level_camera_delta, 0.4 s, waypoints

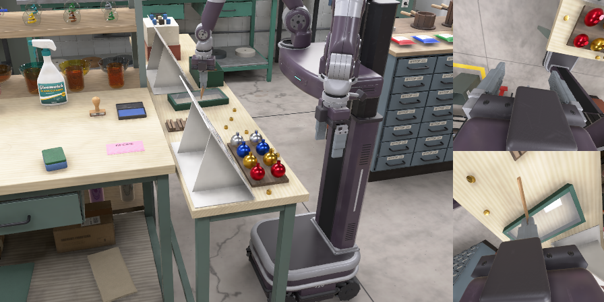R -80 730 1860, 0 100 -1, -100 0 9, 1. L 298 616 1145, 0 100 0, -27 0 96, 94. Base. Camera 841, 1 49 87, 100 -2 0

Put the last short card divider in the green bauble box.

R516487655502549500499 L500500500500500500500 B500500500
